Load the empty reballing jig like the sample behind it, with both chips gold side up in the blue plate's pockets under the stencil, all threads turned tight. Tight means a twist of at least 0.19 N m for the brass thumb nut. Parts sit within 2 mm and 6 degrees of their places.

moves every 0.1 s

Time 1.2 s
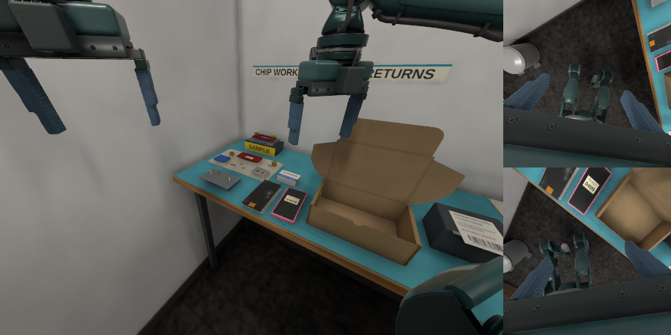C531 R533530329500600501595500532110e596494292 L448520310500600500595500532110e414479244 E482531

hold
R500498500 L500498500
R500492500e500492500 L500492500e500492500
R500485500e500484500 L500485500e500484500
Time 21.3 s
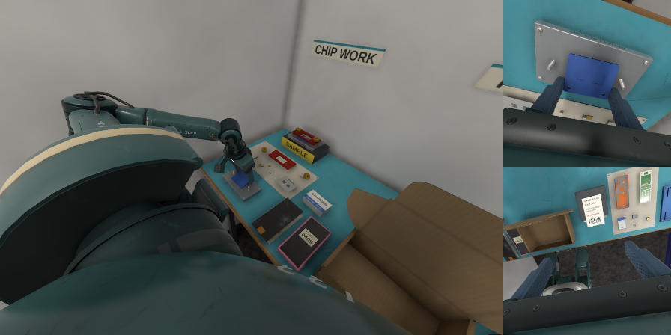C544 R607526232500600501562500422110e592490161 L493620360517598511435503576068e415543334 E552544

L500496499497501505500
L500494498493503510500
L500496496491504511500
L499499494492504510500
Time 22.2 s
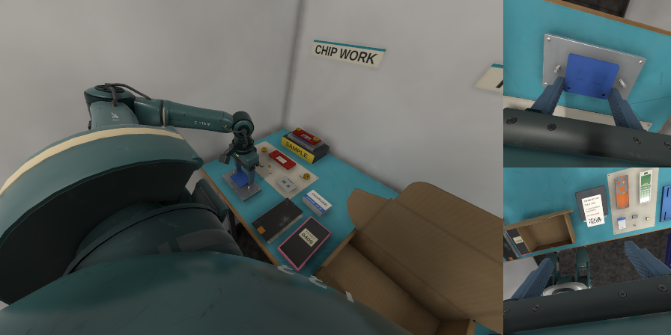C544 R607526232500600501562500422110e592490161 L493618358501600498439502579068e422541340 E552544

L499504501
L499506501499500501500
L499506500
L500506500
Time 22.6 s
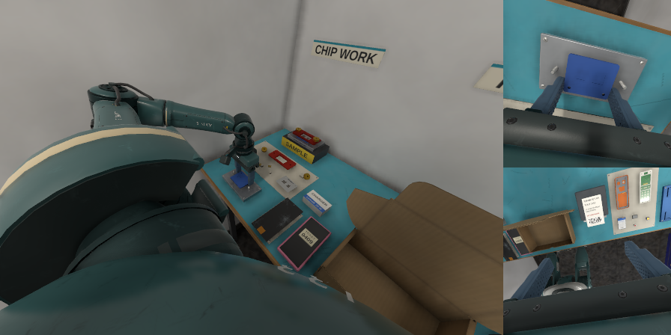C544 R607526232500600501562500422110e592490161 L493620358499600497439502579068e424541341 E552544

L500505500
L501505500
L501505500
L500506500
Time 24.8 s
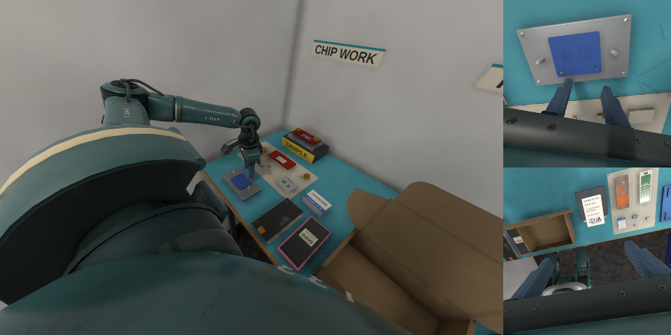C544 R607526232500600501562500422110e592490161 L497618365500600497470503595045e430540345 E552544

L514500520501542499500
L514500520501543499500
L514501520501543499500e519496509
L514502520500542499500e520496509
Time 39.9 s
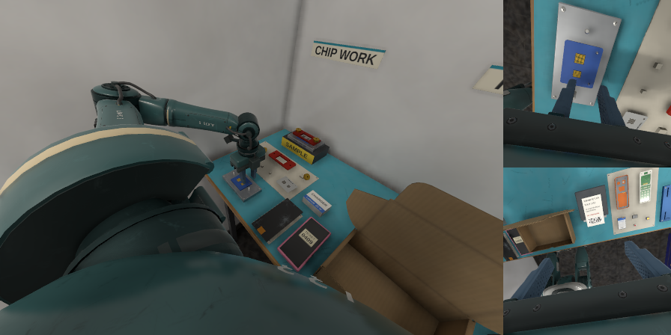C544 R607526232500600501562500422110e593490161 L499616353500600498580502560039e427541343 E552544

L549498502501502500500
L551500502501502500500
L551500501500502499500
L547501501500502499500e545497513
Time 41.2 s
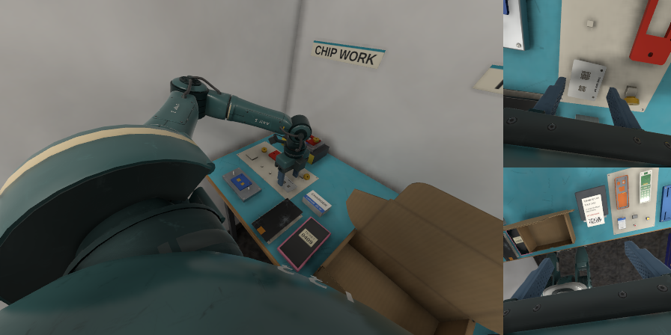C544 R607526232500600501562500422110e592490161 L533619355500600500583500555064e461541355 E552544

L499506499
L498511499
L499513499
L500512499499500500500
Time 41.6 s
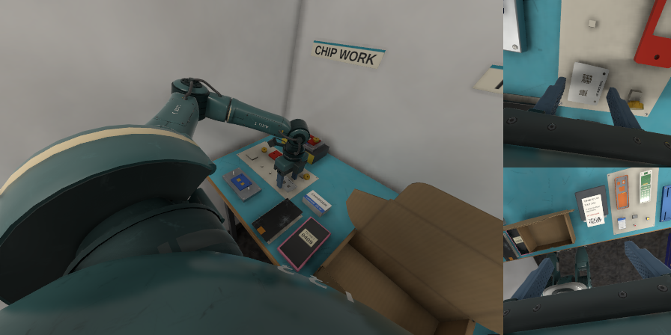C544 R607526232500600501562500422110e593490161 L533622354500600500583501556064e461543355 E552544

L500507499
hold
L500500500
L500500500500500500497
hold
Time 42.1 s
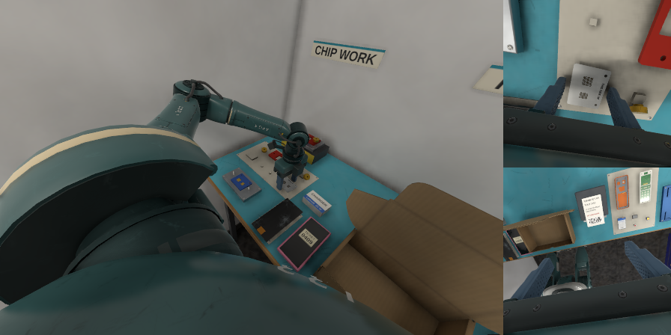C544 R607526232500600501562500422110e593490161 L533624354500600499583501555064e461543355 E552544

hold
L500500500500500500497
hold
L500500500500500500497
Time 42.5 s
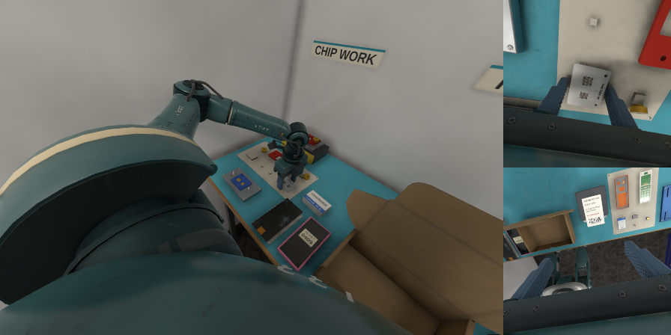C544 R607526232500600501562500422110e593490161 L532624354500600499583501555058e461543355 E552544

hold
L500500500500500500497
hold
L500500500500500500497
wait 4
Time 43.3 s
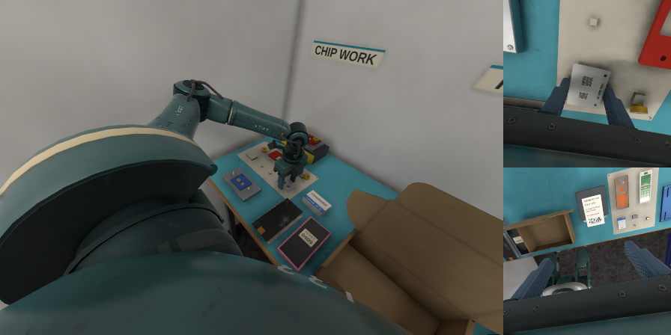C544 R607526232500600501562500422110e593490161 L532624354500600499583501555051e461543355 E552544

L499491500
L496483501
L483480501
L467483501500499500500
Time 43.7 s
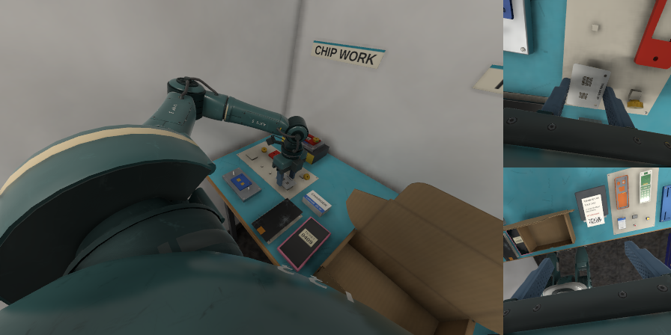C544 R606526232500600501562500422110e592490161 L529618354500600499583501555051e457542354 E552544

L455490502500498500500
L449496502500497500500
L447499502500497501500
L447500502500498501500
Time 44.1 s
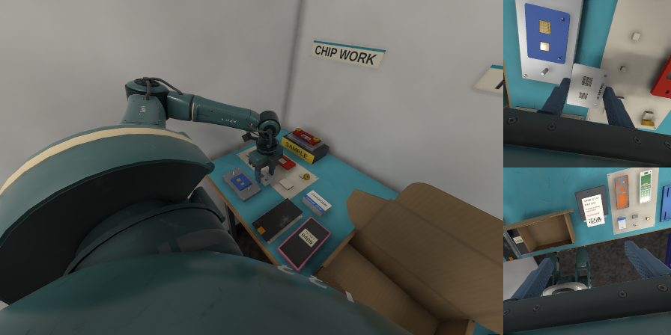C544 R607526232500600501562500422110e593490161 L509616355500600499581501559051e436541348 E552544

L451502501500498501500
L457504501500498500500
L471508501
L485511500499499501500
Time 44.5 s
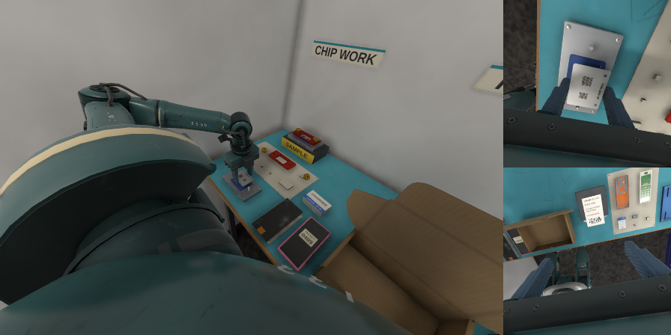C544 R607526232500600501562500422110e593490161 L491617355501600499580500560051e420541339 E552544

L495508500
hold
hold
L500500500
hold
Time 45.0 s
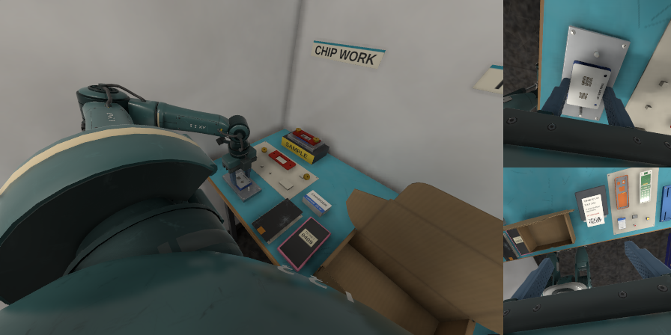C544 R607526232500600501562500422110e593490161 L490620355500600498579502561051e420541338 E552544

L500502500
L500504500
L500505500
L500505500500500499500
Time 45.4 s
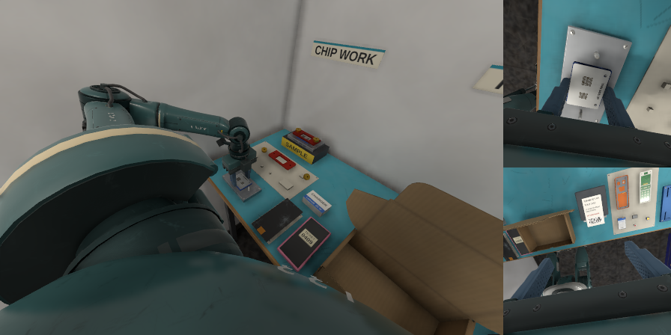C544 R607526232500600501562500422110e593490161 L490621355499600498579502561051e420541339 E552544

L500505500
L500505500
L500500500
hold
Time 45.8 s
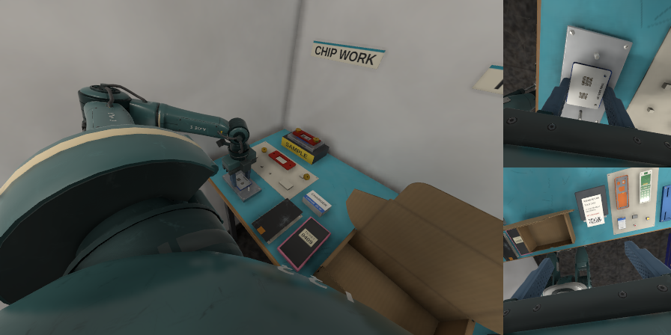C544 R607526232500600501562500422110e592490161 L490621355500600498579501561051e420541339 E552544

hold
hold
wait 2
L500500500500500500509
hold
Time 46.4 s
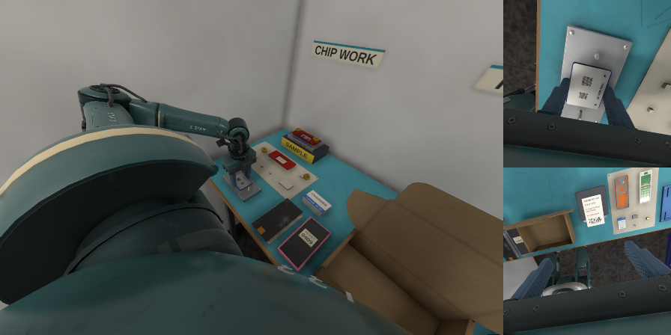C544 R607526232500600501562500422110e593490161 L490621355500600498579501561054e420541339 E552544

hold
hold
L502497502
L505492504
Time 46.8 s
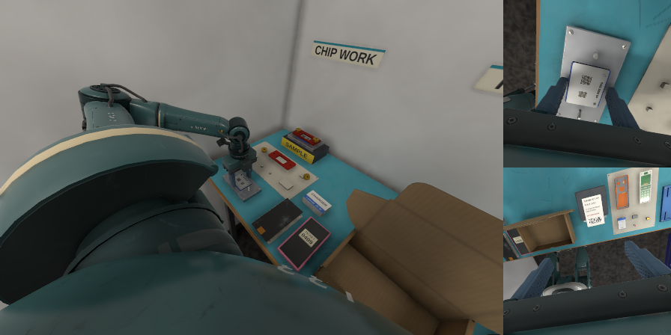C544 R607526232500600501562500422110e593490161 L490621356500600498579501561060e420541339 E552544

L513490510500500500506
L523493518
L531497524
L536500528
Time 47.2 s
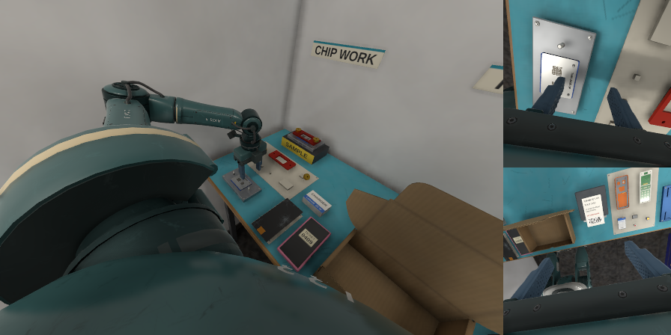C544 R607526232500600501562500422110e592490161 L501618364500600498579501561066e429541344 E552544

L538500529
L539500529
L539500530
L538501529e546500513
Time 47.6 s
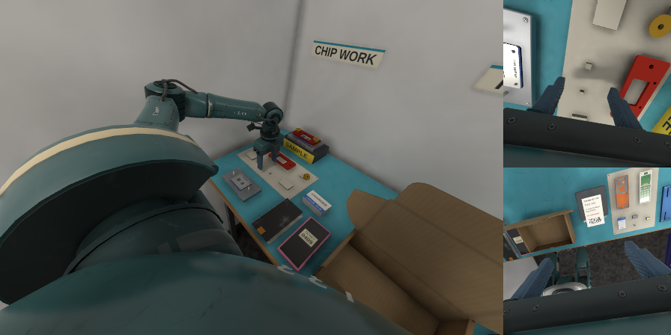C544 R607526232501600501562500422110e592490161 L515618376500600498579501561066e447543352 E552544

L536501528
L533500526501500500500
L526501520
L519501515
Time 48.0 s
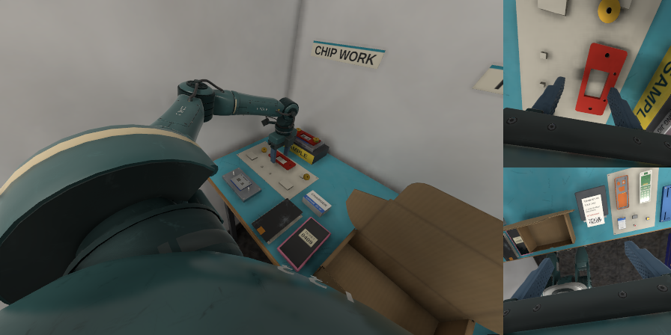C544 R607526232500600501562500422110e592490161 L529619386499600499579501561066e464544355 E552544

L511500509
L504500504
hold
hold
hold
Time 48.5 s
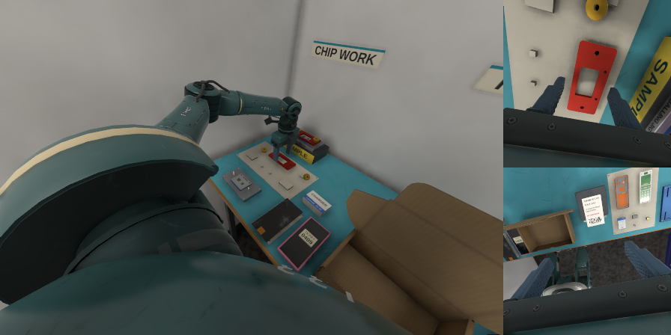C544 R607526232500600501562500422110e593490161 L533619389500600499579501561066e468544355 E552544

L500505501
L501510502500500501500
L501513501
L501512500
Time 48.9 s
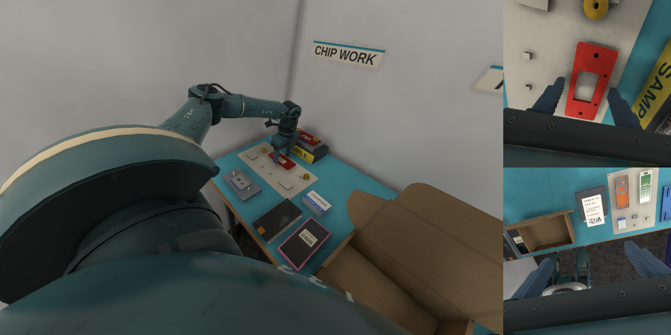C544 R607526232500600501562500422110e592490161 L533623389499600499579502561066e470546355 E552544

L500507500
hold
L500500500499500500500
L500500500499500500496
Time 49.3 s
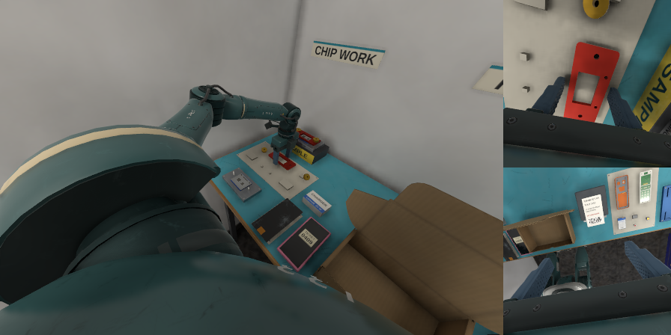C544 R607526232500600501562500422110e593490161 L533624390499600498579502561066e470547355 E552544

hold
L500500500500500500496
hold
L500500500500500500496
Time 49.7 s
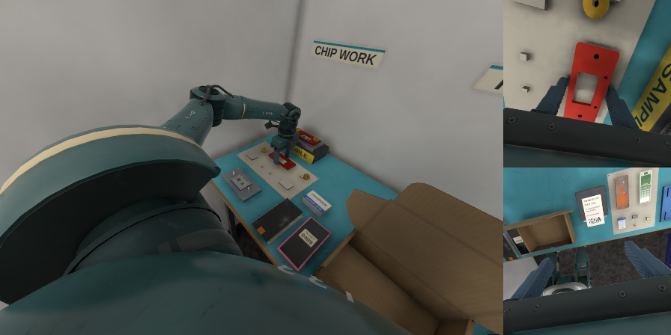C544 R607526232500600501562500422110e593490161 L533624390499600498579502561056e471547355 E552544

hold
L500499500500500500496
hold
L500500500500500500496
L500500500
hold
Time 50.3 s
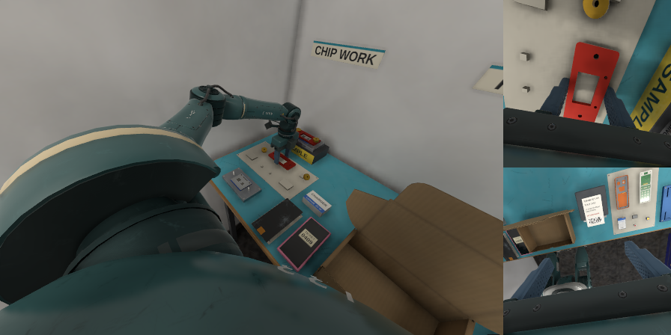C544 R607526232500600501562500422110e593490161 L533624390499600498579502561054e470547355 E552544

hold
L499491500
L497483498
L486482489
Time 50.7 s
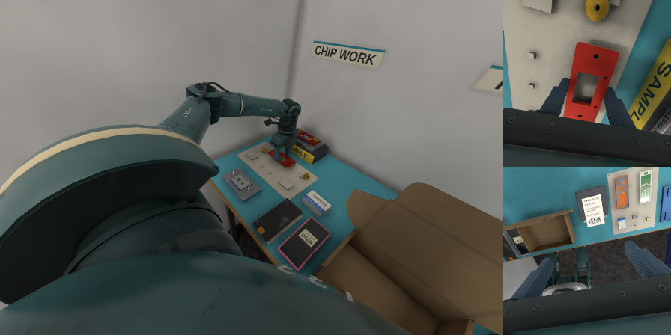C544 R607526232500600500562500422110e592490161 L532620389499600498579502561053e469545355 E552544

L474485479
L465491473
L461496470500500499500
L460499469
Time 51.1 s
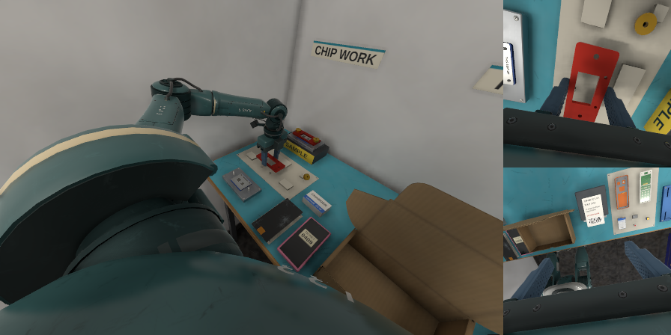C544 R607526232500600500562500422110e593490161 L519616378499600499579501561053e450542353 E552544

L459499469
L459499469
L460500469
L463500471
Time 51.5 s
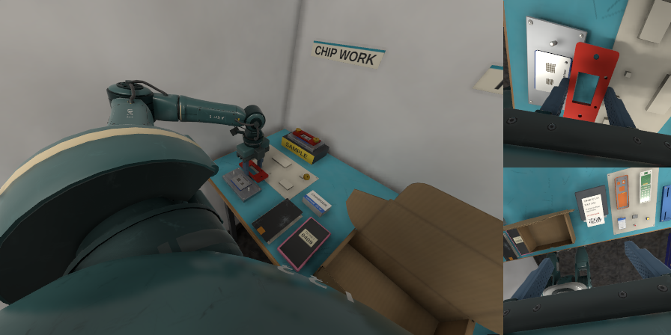C544 R607526232500600500562500422110e593490161 L499616363500600498579501561053e431541346 E552544

L467500474
L476501481
L484503487
hold
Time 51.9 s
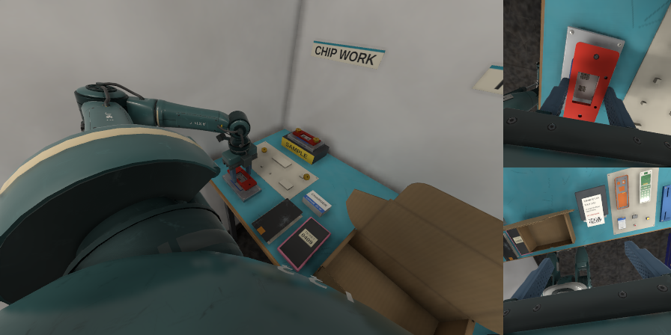C544 R607526232500600501562500422110e593490161 L490617355500600497579502561053e420540338 E552544

L498501498
hold
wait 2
L500502500
L500504500
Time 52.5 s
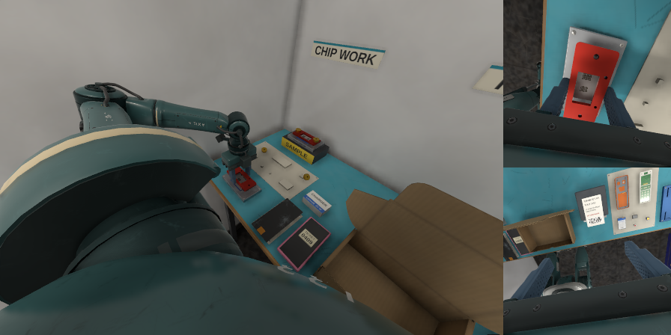C544 R607526232500600501562500422110e593490161 L490617355500600497579502561053e420540338 E552544

L500505500
L500505500
L500506500
L500506500
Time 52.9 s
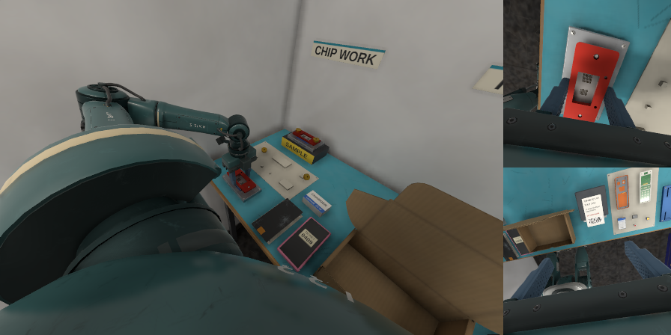C544 R607526232500600501562500422110e593490161 L490620355500600497579502561053e420541339 E552544

L500505500
L500505500
L500505500
L500504500
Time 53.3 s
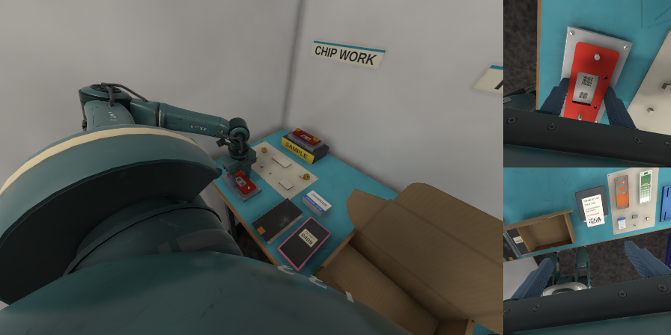C544 R607526232500600501562500422110e593490161 L490622355500600497579502561053e421541339 E552544

hold
L500500500
hold
hold
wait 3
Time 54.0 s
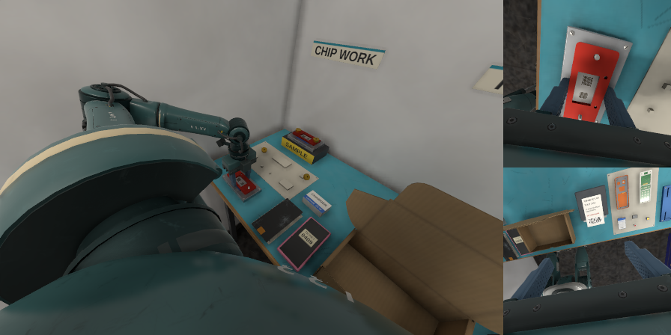C544 R607526232500600501562500422110e593490161 L489622355500600497579502561053e421541339 E552544

L500500500500500500510
L500500500500500500509
hold
hold
L500499500
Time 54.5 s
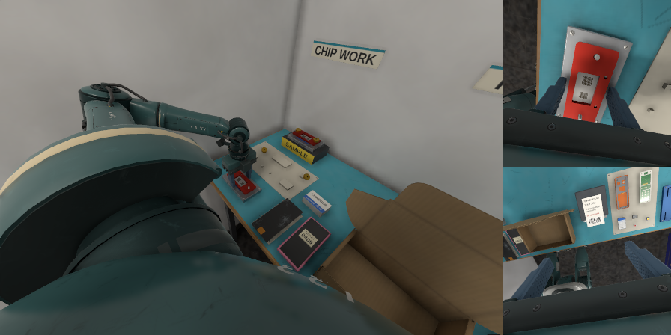C544 R607526232500600501562500422110e593490161 L489622355500600497579502561062e421541339 E552544

L500496500
L503492500500500500473
L508489501501500500500
L518491501503500502500
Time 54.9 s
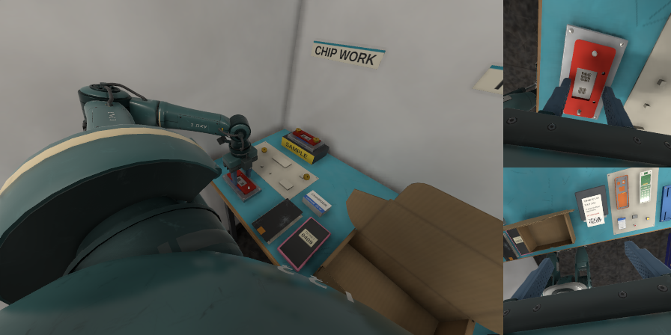C544 R607526232500600501562500422110e593490161 L491619356500600498579501561045e421541339 E552544

L531495502507500506500
L543498503510500508500
L549499502512500509500
L551500502513500510500
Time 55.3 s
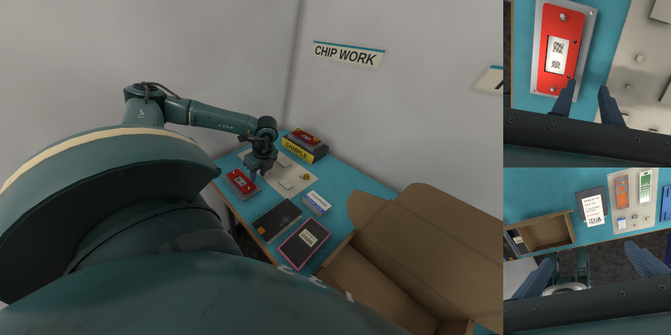C544 R607526232501600500562500422110e592490161 L507617356489599511579502561035e440544350 E552544

L552501502513500510500e573505518
L552501502513500510500
L551500502513500510500
L551501501512500511500
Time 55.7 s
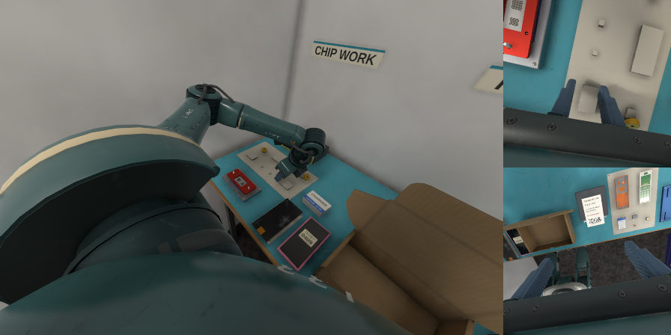C544 R607526232501600500562500422110e592490161 L527618358475593528579503561035e472546355 E552544

L551502501512500511500
L549502501512501510500
L545502502511501509500
L536503503509501507500
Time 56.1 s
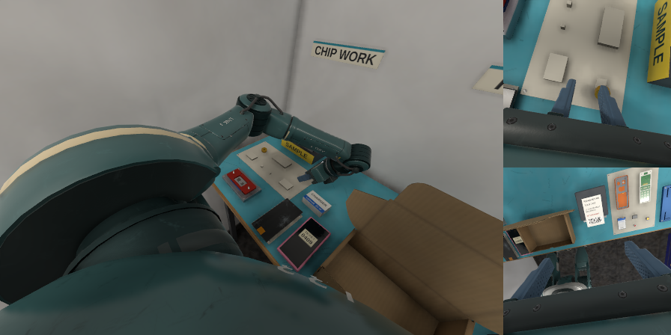C544 R606527232501600500562500422110e592490161 L548618359461581544579504562035e502550347 E552544

L522505504506501504500
L510506504503500502500
hold
L501501501
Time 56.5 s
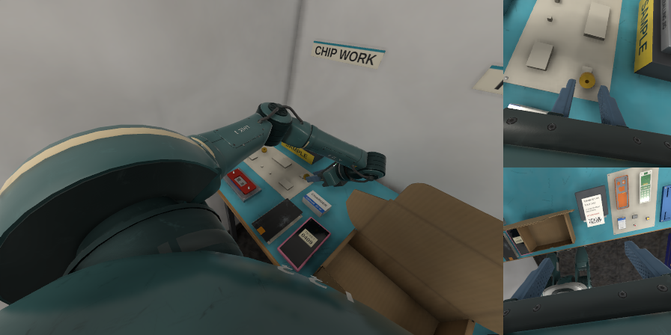C544 R607527232501600500562500422110e593490161 L557620360456574551578504562035e510552342 E552544

L500500500500501500500
hold
L498502502501500500500
L495505505502501500500
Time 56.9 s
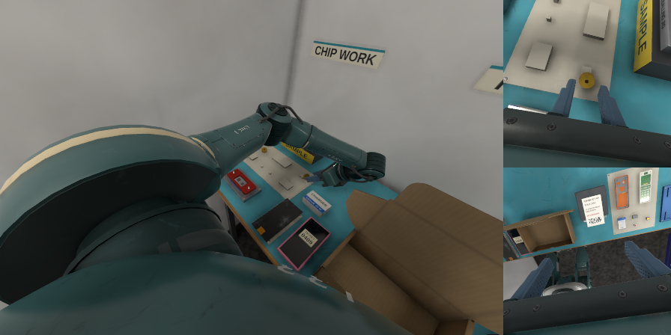C544 R607527232500600501562500422110e593490161 L556620361457574551579503562035e510552342 E552544

L493507507503501501500
L493508507504501502500
L496506505
L498503502502500500500
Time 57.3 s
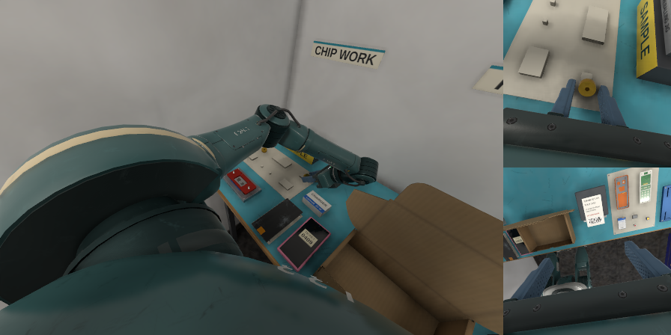C544 R607527232500600501562500422110e593490161 L554623363456571555580502560035e509553342 E552544

hold
hold
L500500500500500500496
hold
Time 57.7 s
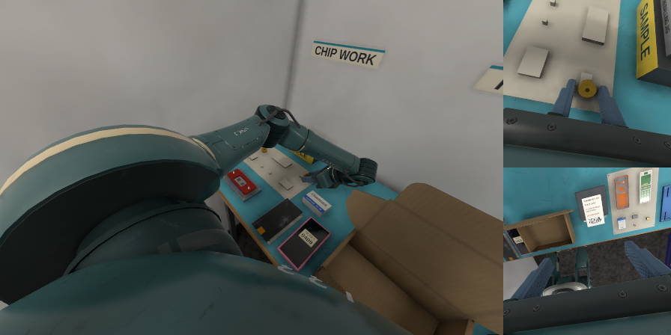C544 R607527232500600501562500422110e593490161 L554623364456570556580501561032e509553342 E552544

L500500500500500500496
hold
L500500500500500500496
hold
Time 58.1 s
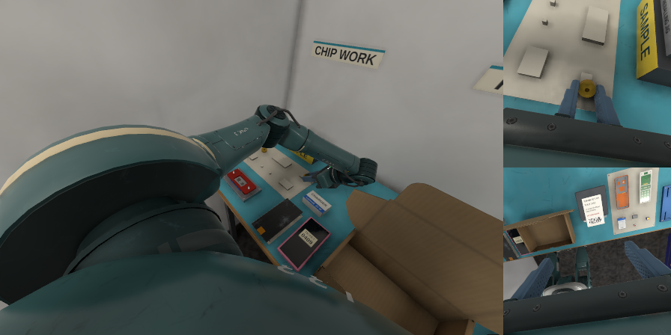C544 R607527232500600501562500422110e593490161 L554623364456570556580501561025e509553342 E552544

L500500500500500500496
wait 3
L500491501
L498483500500499499500
L489480496501492491500
